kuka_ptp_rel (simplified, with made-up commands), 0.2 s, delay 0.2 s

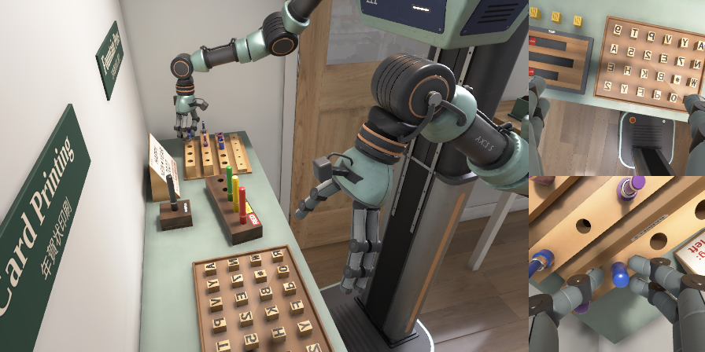R joints 15 36 56 40 -75 -67, 457 -532 70, 6 6 -100, 70 71 8, 23, tips 0 -21 145, 12 19 146, -12 19 146. L joints -11 14 137 13 -103 101, 402 264 269, 37 0 -93, 0 -100 0, 126, tips 0 75 145, 12 -74 147, -12 -74 147. Torso joints 914. Base. Camera 617 559 625, -31 -77 -56, -93 38 0

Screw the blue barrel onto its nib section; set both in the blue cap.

R: PTP_REL {A1 0.19, A2 -0.06, A3 -0.30, A4 -0.12, A5 0.02, A6 -0.39}
R: GRIP(11.9)
R: SET_thumb({thumb_x 0.0, thumb_y 2.0, thumb_z 0.3})
R: SET_index({index_x 0.0, index_y -2.1, index_z 0.0})
R: SET_middle({middle_x 0.0, middle_y -1.9, middle_z 0.3})
